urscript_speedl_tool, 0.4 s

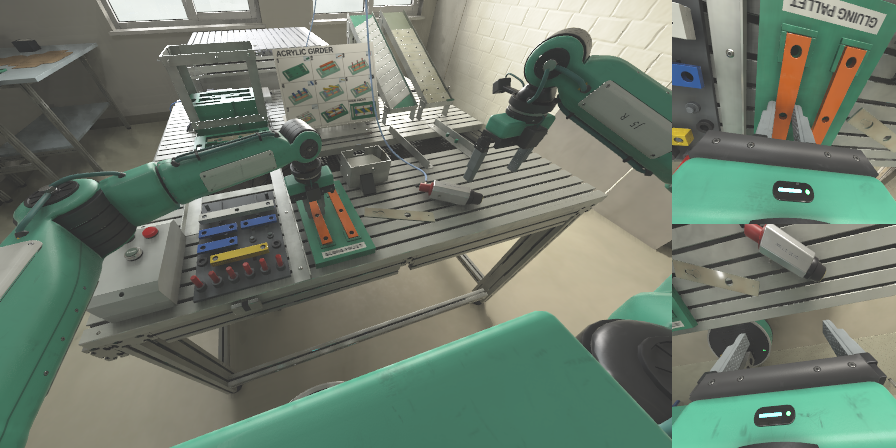R 349 304 442, 0 100 0, 95 -1 30, 110. L -55 447 458, 9 100 2, 95 -9 30, 25. Camera 485, 0 74 68, 100 0 0

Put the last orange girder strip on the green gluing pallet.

speedl(in_tool([0.001, -0.001, 0.000, 0.00, 0.00, 0.00]), a=5) # right
rq_move(0) # right
speedl(in_tool([0.000, 0.003, 0.005, 0.19, -0.01, -0.01]), a=5) # left
rq_move(255) # left
